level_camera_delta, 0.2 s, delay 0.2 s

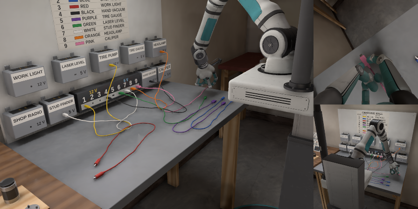R 292 469 1516, 34 84 42, -53 54 -65, 39, tips 0 28 99, 14 -2 146, 16 22 109, -16 22 108, -11 -1 144. Base. Camera 526, -2 36 93, 100 5 0

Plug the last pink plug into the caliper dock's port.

R498492498501493501501t500500501i488502493m500500500r500500500l512501493 B500500500
